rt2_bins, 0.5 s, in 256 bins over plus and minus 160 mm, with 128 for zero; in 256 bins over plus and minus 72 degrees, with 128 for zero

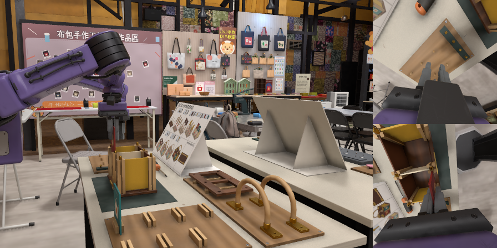R 417 14 167, -1 -1 -100, -99 11 0, 7. L 503 254 118, 0 0 -100, -88 -48 0, 22. Base. Camera 143 -1082 363, 46 88 -14, 89 -46 0

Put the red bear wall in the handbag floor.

0 128 128 80 128 128 128 254 128 128 128 128 128 128 196 128 128 128
